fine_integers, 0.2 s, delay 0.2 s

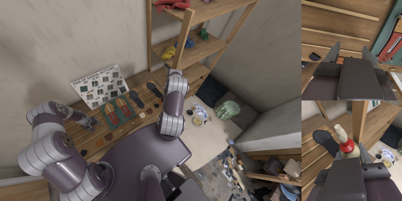R 357 -464 102, 65 -60 -46, -62 -77 12, 43. L 450 221 74, 0 0 -100, 1 -100 0, 70. Base. Camera -6 -22 910, 42 -29 -86, -56 -83 1
35721,-46403,10228,22568,-7022,12952,4345,44951,22054,7376,-31402,-120,9,7000,0,0,0

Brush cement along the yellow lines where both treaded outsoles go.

34358,-48561,6912,22075,-9464,12979,3402,44963,22062,7371,-31401,-120,21,7000,-21,7,-3
